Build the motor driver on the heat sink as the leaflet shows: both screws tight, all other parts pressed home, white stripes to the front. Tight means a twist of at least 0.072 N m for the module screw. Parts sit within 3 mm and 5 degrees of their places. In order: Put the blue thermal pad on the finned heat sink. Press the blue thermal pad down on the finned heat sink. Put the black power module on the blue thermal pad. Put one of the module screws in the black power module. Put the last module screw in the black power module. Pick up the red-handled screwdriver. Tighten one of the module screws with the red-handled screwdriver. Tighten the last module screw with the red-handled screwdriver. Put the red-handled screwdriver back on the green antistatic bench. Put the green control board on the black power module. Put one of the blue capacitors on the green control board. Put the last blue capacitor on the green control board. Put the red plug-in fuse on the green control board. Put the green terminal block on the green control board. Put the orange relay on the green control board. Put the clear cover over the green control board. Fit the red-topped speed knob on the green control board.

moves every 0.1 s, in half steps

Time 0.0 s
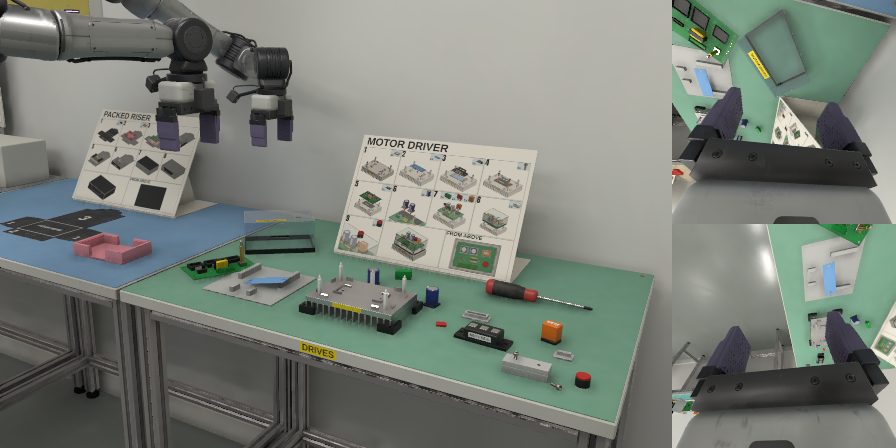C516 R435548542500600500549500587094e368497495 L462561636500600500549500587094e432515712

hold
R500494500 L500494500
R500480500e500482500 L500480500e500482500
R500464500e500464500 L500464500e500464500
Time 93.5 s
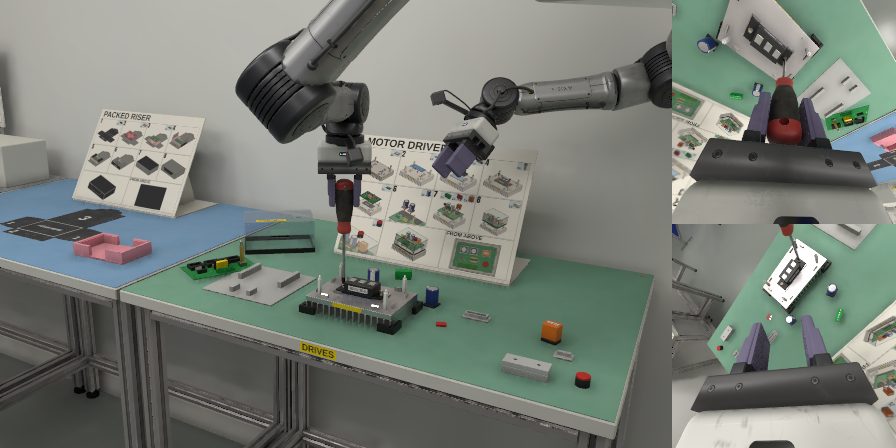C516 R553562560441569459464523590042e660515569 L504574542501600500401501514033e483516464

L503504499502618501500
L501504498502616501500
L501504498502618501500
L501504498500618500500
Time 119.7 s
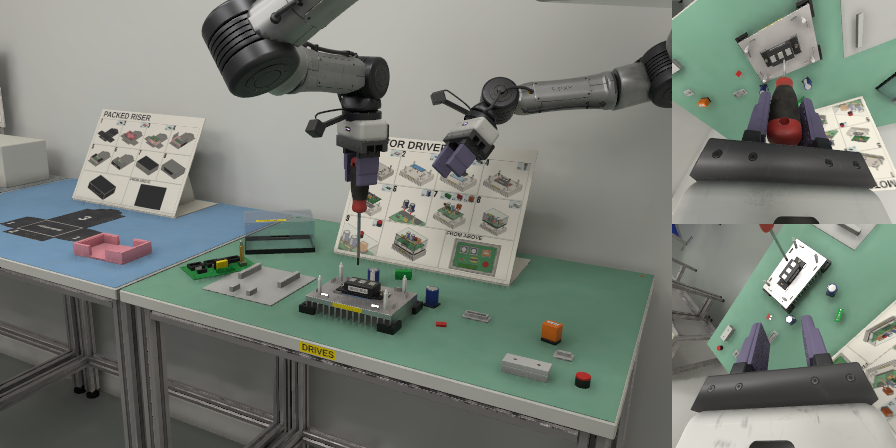C516 R553562560441569459464523590042e660515569 L512563537501600500449500586033e472503466

L513500493500430500500
L513500493500430500500
L508500494500428500500
L510500495500430500500
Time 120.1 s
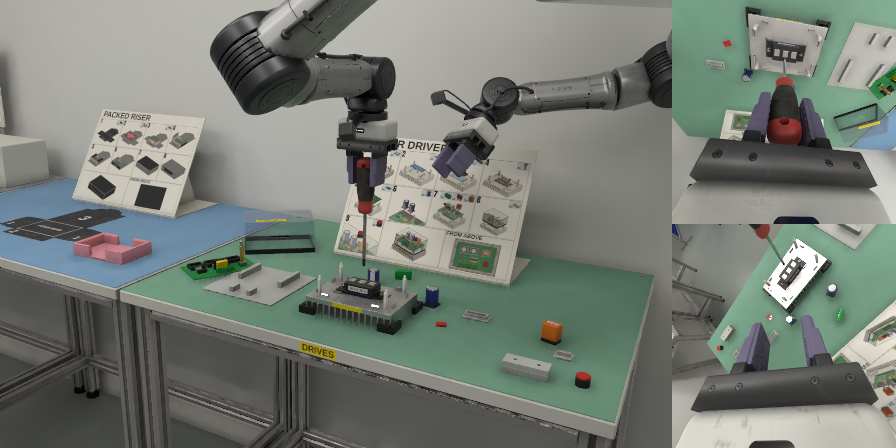C516 R553562560441569459464523590042e660515569 L514563536501600500412500547033e476508464

L511500493500430500500
L513500493500430500500
L513500493500430500500
L512500495500428500500
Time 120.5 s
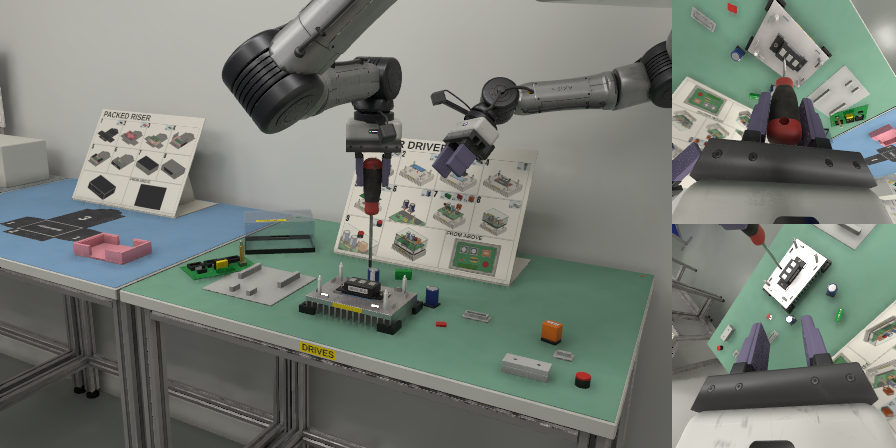C516 R553562560441569459464523590042e660515569 L517563534500600501400500496033e480514461

L510502495500430500500
L511504493500430500500
L511506493500430500500e523524488
L513506493500430500500e524524491
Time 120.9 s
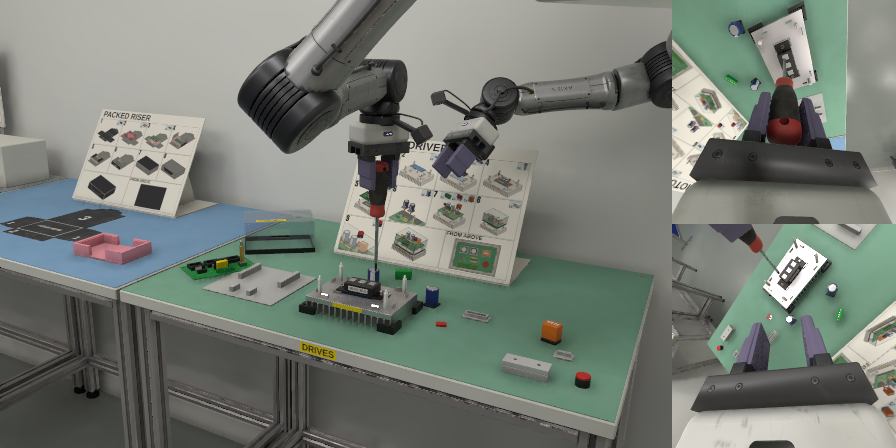C516 R553562560441569459464523590042e660515569 L519564533500600501416500445033e485519458

L512506495500430500500
L510508495500438500500
L508510496500450500500
L503512497500468500500
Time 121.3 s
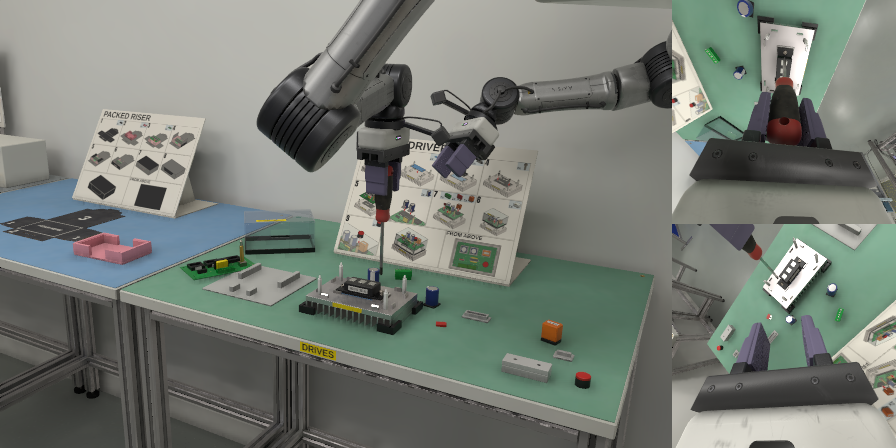C516 R553562560441569459464523590042e660515569 L521566532500600501447501415033e491525456

L503516499500484500500
L503514499
L500506500
hold
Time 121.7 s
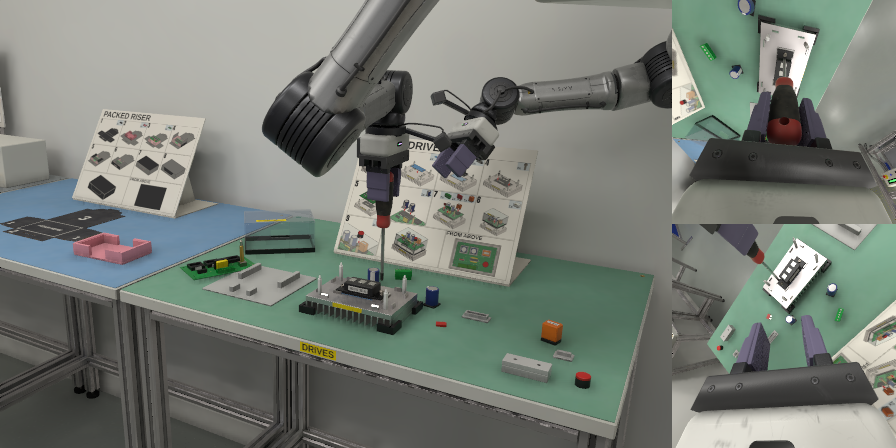C516 R553562560441569459464523590042e660515569 L521568532500600501451501413033e493526455

hold
L500500500
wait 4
L503502499
L503506499499500502500
L503512499
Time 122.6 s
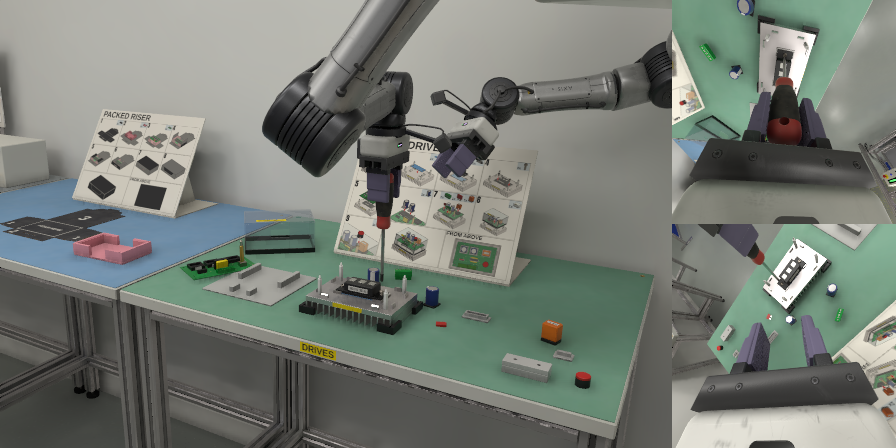C516 R553562560441569459464523590042e660515569 L521569532499600500450500413033e493526455

L500518500
L500520500
L500516500
L500512500
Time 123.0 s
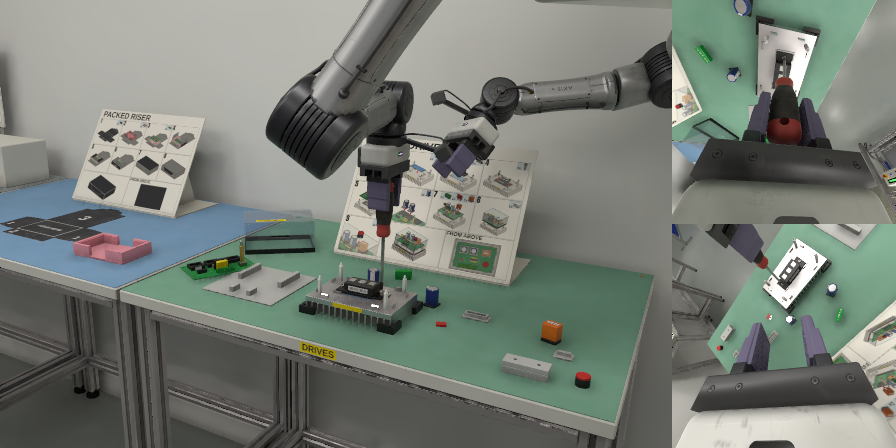C516 R553562560441569459464523590042e660515569 L522573532499600500450500413033e494527455

L500510500500506500500
L500508500500546500500
L502506501502590501500
L500506500503610499500
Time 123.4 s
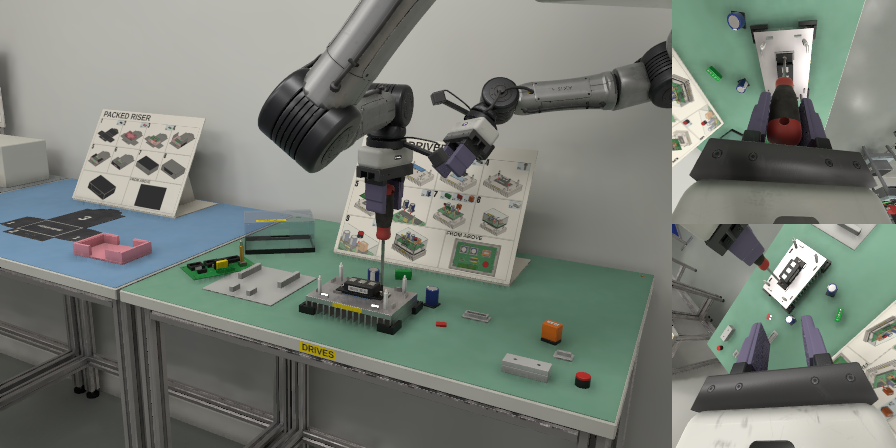C516 R553562560441569459464523590042e660515569 L522574532500600500424500435033e491524456

L502506501502614501500e456462522
L502506501502614501500
L503506499502612501500
L503506499502612501500
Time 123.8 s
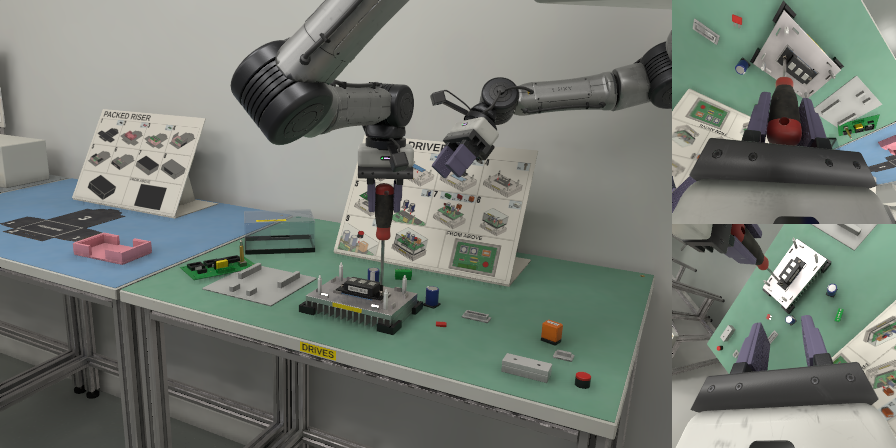C516 R553562560441569459464523590042e660515569 L522574532501600501401501514033e482516461

L503506499500614500500
L501506498500614500500
L501506498502614501500
L501506498502614501500
